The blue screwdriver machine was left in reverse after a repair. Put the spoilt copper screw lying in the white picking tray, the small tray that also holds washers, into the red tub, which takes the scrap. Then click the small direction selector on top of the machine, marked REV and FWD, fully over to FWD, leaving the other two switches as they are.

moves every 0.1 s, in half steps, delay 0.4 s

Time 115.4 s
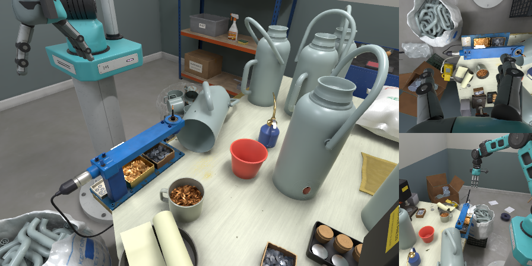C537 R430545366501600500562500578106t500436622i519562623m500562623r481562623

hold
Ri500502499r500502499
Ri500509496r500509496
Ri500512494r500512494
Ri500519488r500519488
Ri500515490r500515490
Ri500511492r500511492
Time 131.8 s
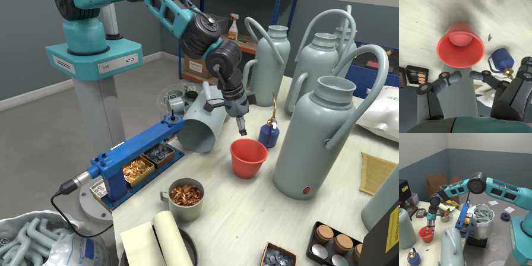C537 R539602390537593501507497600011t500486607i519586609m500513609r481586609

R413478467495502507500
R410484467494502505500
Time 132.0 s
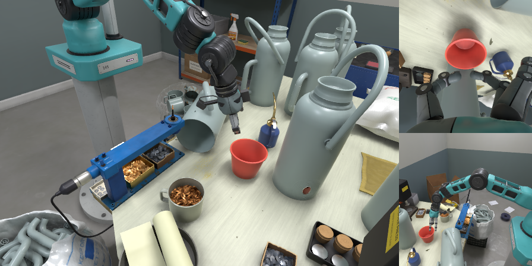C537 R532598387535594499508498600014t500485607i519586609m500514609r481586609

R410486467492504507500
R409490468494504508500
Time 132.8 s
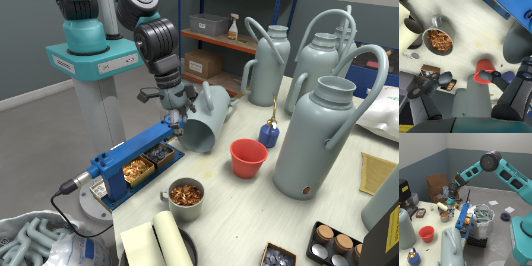C537 R493590372527596489511508599040t500472607i519586609m500527609r481586609

R407500475495504507500
R406500478495502507500
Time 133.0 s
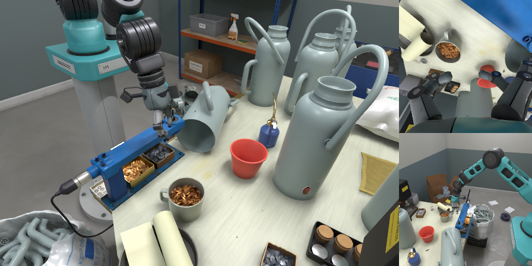C537 R483590369525596487512510599040t500471607i519586609m500527609r481586609

R415500482495502507500
R445502489
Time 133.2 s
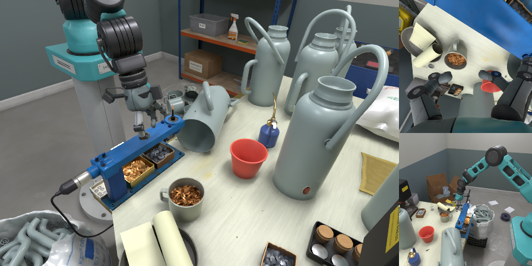C537 R472589365523596485512513598040t500471607i519586609m500527609r481586609

hold
R499500498
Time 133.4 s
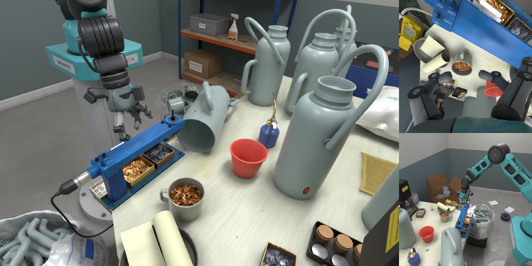C537 R462589363521596483514515598040t500471607i519586609m500527609r481586609

hold
R497502500
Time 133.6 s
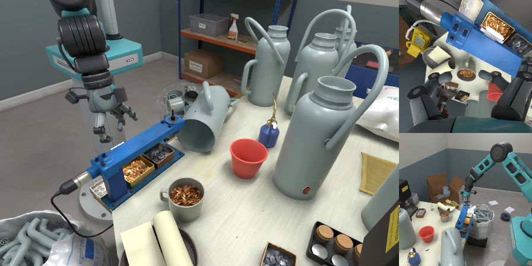C537 R452589360518596480514517598040t500471607i519586609m500527609r481586609

R489520502
R476540503
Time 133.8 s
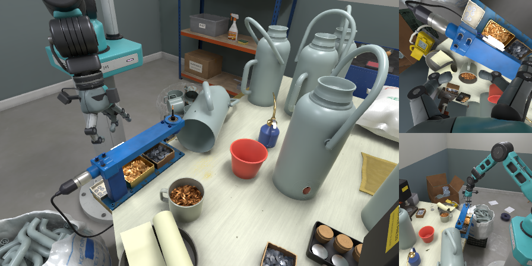C537 R450590360518596480514517597040t500471607i519586609m500527609r481586609

R470548502
R473546502499500498500
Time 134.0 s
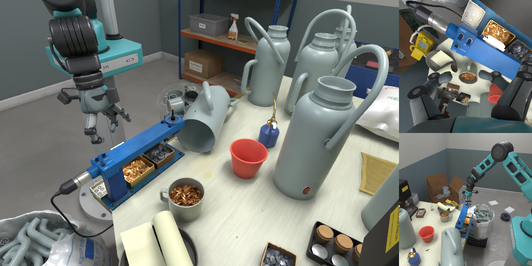C537 R450590360518596480514517597040t500471607i519586609m500527609r481586609

R483538502
R493528501
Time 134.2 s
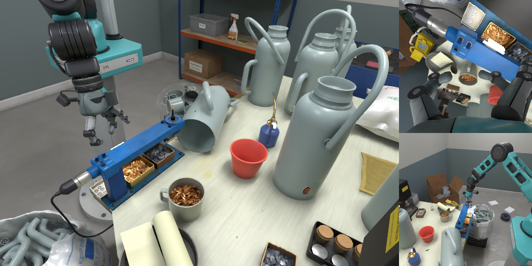C537 R448592360518596480514517597040t500471607i519586609m500527609r481586609

R498518501
R500512500
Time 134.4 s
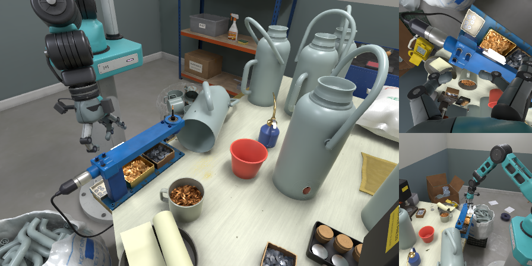C537 R445598360518596480514517597040t500471607i519586609m500527609r481586609

R500510500
R500508500
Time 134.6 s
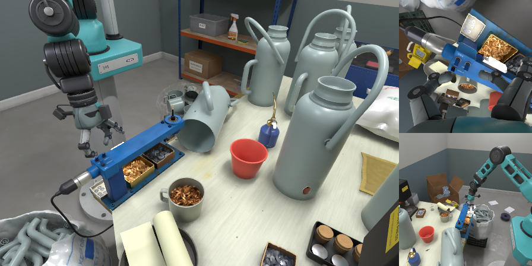C537 R444602360518596480514518597040t500471607i519586609m500527609r481586609

hold
Rt500500501
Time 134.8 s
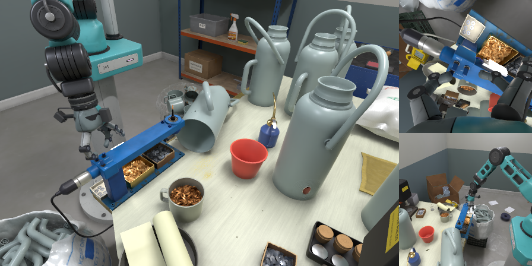C537 R443603360518596480515518597040t500471607i519586609m500527609r481586609

hold
hold
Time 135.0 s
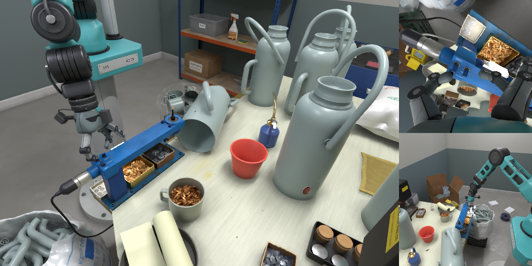C537 R443604360518596479515518597040t500472607i519586609m500527609r481586609

R501506502503500500500t500501502
R504506502
R503508503
R501508502
hold
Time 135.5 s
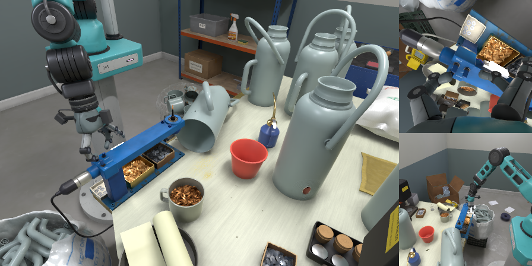C537 R443604360518596479514518597040t500472607i519586609m500527609r481586609

hold
hold
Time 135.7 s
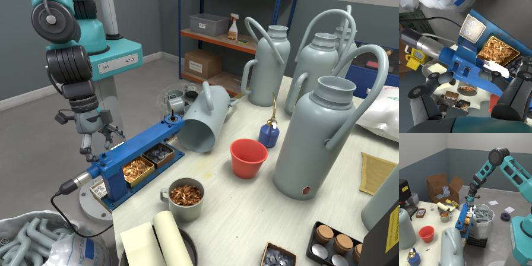C537 R444604360518596480514517597040t500472607i519586609m500527609r481586609

R497502503
R494500505501502502500
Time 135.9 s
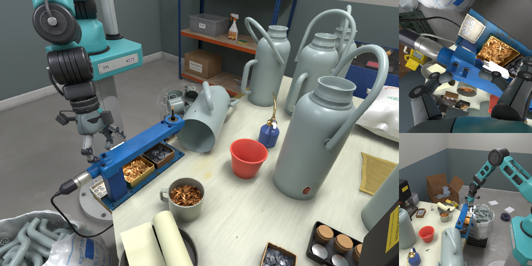C537 R444605360518596480514517597040t500472608i519586609m500527609r481586609

R491500508
R491502508
R489504509t500501499
R487506509
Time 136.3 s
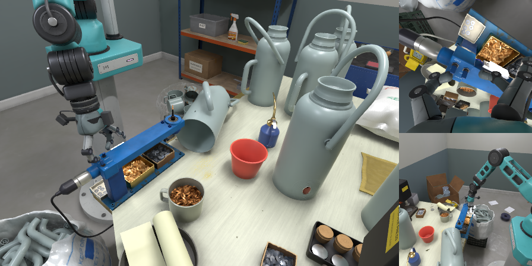C537 R444605360518596480514517597040t500472608i519586609m500527609r481586609

R485506508
R485506508t500504498
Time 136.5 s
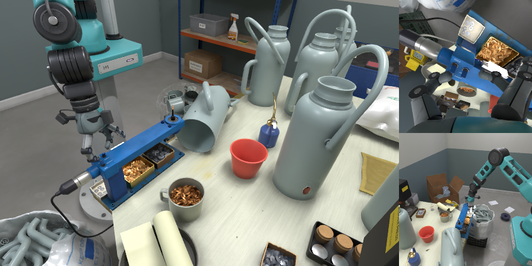C537 R444605361518596480515518597041t500471609i519586609m500527609r481586609

R483506507503504500500t500505498
Rt500506498
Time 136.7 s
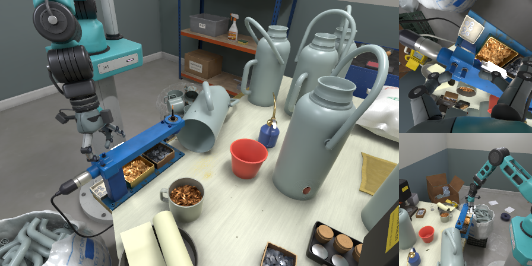C537 R443604361518596480514518597042t500470609i519586609m500527609r481586609

R483506507t500507498
Rt500508498
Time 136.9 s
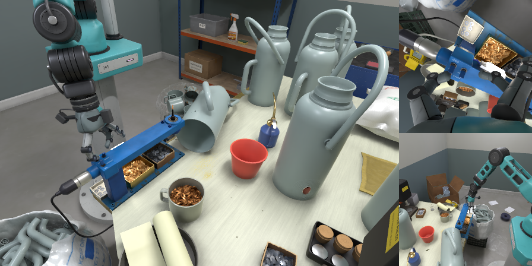C537 R443605362518596480514518597043t500469609i519586609m500527609r481586609

Rt500508497
Rt500509497
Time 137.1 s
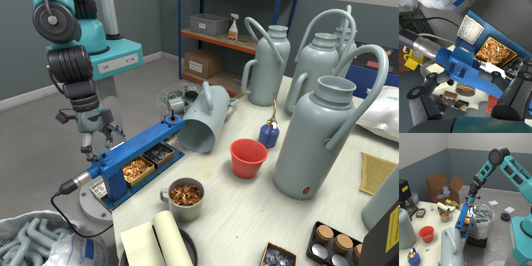C537 R443605362518596480513518598044t500468609i519586609m500527609r481586609

Rt500509497
Rt500508498
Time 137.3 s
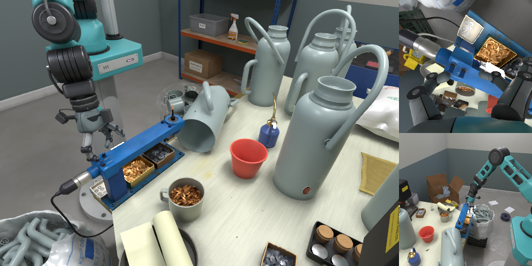C537 R443605362519596480513518598044t500468609i519586609m500527609r481586609

hold
R491506508t500508498
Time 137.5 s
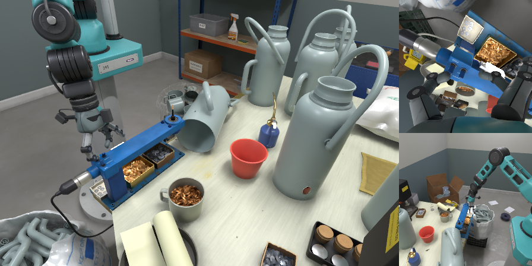C537 R443605362519596480513518598044t500468608i519586609m500527609r481586609

R489506512
R488506513
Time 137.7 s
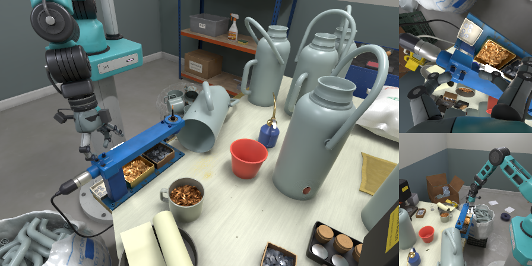C537 R442605362518596480514518597041t500471607i519586609m500527609r481586609

R486506515
R486506515
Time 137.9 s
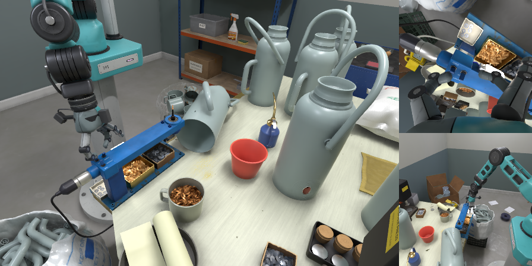C537 R442605362518596480514518597041t500471607i519586609m500527609r481586609

R485506513t500510497
hold
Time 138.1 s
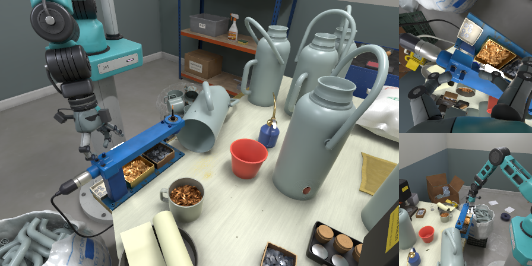C537 R442605362518596480514518597041t500471608i519586609m500527609r481586609

Rt500511496
Rt500512496
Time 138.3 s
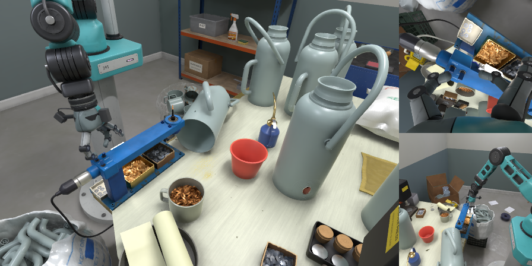C537 R442604362518596480514518597042t500470608i519586609m500527609r481586609

hold
R485508513
R483508514t500513495
R480508517
R479508518t500514494
R479510518
Rt500515493
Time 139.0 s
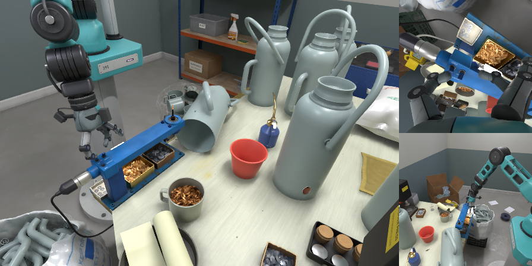C537 R442604363519596480513518597042t500469609i519586609m500527609r481586609

Rt500516493
Rt500517492
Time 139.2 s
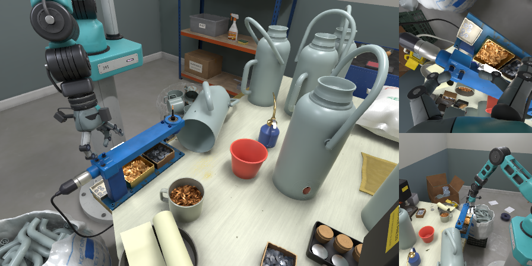C537 R442604363519596479513518597043t500469609i519586609m500527609r481586609

hold
R484510512t500518491
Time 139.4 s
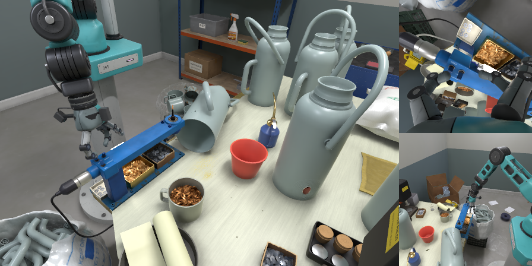C537 R442604363519596479512519597044t500468609i519586609m500527609r481586609

R490510506
R494506502t500518491
R499502498t500517491
R502496499
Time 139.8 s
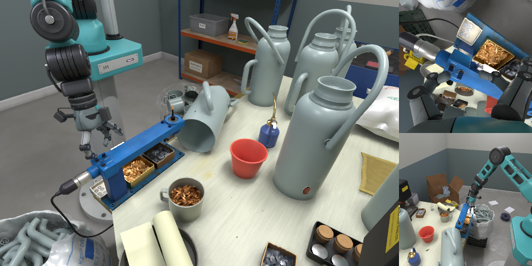C537 R442604363519596479512519597043t500469609i519586609m500527609r481586609

R500488500t500511494
R502474499t500501500
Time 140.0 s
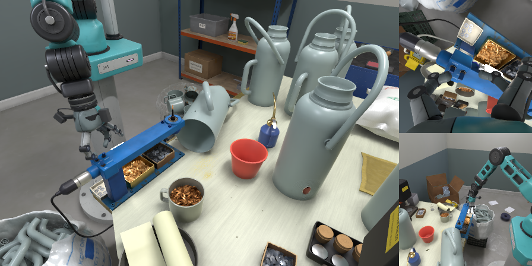C537 R442605362518596480513518597041t500471608i519586609m500527609r481586609

R503462497t500490505
R504448499t500488506
